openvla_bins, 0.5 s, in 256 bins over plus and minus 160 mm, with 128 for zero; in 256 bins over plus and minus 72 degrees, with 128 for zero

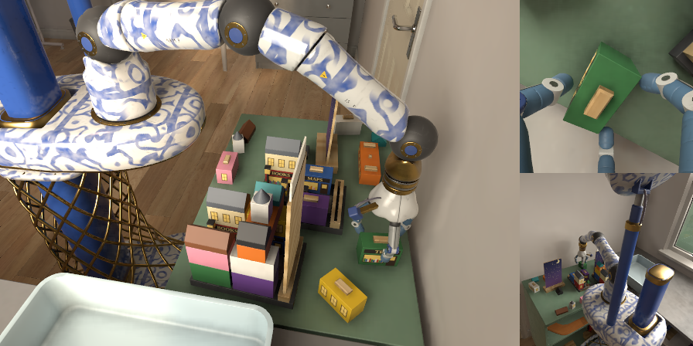R 254 135 759, 1 76 65, 9 -64 76, 75, tips 0 -46 146, 39 23 147, -40 23 147. Base. Camera 649, -1 -76 -65

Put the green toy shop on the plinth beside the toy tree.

128 128 128 128 128 128 93 128 136 128 118 123 128 138 122 128 128 128 128
